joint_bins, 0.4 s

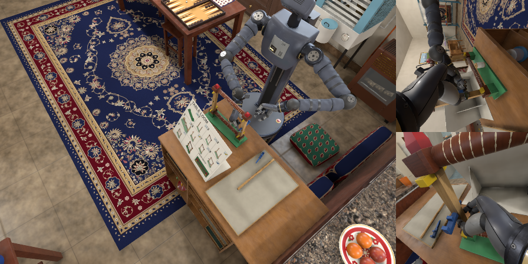R joints 61 4 -75 70 31 -32 98, 628 207 147, 1 82 -58, 100 -2 0, 2, tips 16 41 121, 14 71 127, 7 45 63, -10 43 56, -22 41 51. L joints 42 76 -56 122 78 -24 -66, 518 228 180, 77 -4 -64, 1 100 -4, 9, tips 15 -30 124, 15 -64 126, 6 -43 74, -10 -41 66, -22 -39 59. Torso joints 685. Base. Camera 1419 583 1499, -36 -35 -87, -74 67 4

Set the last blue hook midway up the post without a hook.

130 128 124 127 129 130 131 0 128 128 128 128 128 128 128 128 128 128 128 128 128 128 128 127 128 128 128 128 129 128 26 128 128 128 128 128 128 128 128 128 128 128 128 128 128 128 129 128 128 128
